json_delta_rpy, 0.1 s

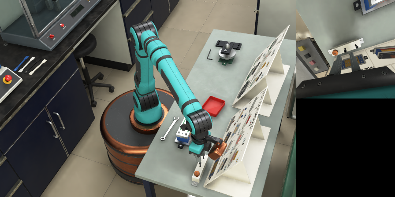R 700 -328 104, 0 0 -100, -15 99 0, 25. Camera 1250 -1071 1370, -53 49 -69, 75 64 -13

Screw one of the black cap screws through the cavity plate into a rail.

{"arm": {"position": {"x": -0.3, "y": 0.0, "z": -3.5}, "rotation": {"roll": -0.4, "pitch": 0.0, "yaw": 0.0}}}
